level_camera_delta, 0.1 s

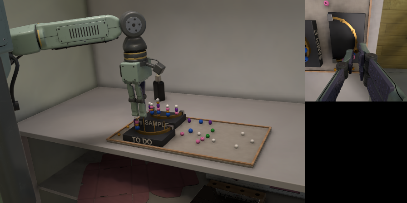R -61 323 903, 0 100 0, -46 0 -89, 9. Base. Camera 431, -3 32 95, 100 8 0

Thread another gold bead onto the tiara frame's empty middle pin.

R500513500500500500498 B500500500
